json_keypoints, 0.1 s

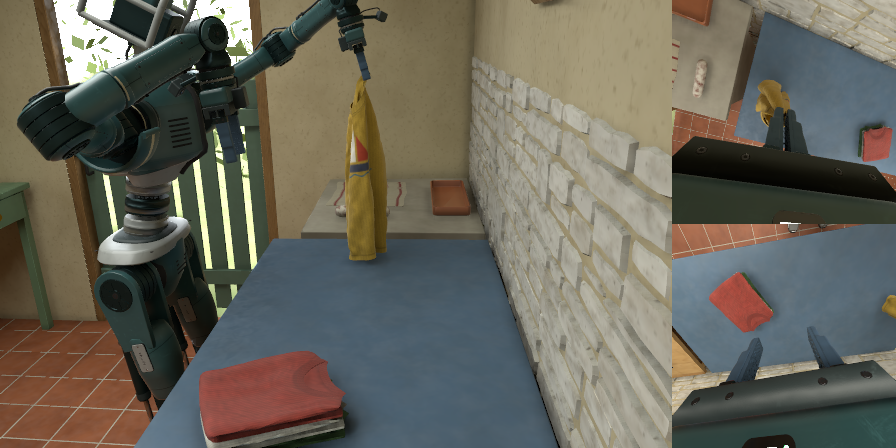R 337 -294 1243, 14 2 -99, -10 99 1, 63. L 529 270 1331, 26 0 -97, 12 -99 4, 4. Base. Camera 688 -1304 1449, -15 93 -32, 99 15 -4
{"right": {"points": [319.6, -296.3, 1361.3, 340.9, -335.1, 1242.3, 332.4, -252.2, 1242.8]}, "left": {"points": [497.9, 270.6, 1446.8, 530.1, 258.0, 1331.2, 527.3, 282.1, 1330.4]}, "base": [0.0, 0.0, 0.000]}

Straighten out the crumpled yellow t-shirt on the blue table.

{"right": {"points": [317.8, -316.8, 1359.5, 341.1, -354.3, 1240.9, 331.6, -274.5, 1241.0]}, "left": {"points": [503.7, 284.3, 1445.7, 533.8, 270.1, 1329.6, 534.7, 296.3, 1329.6]}}
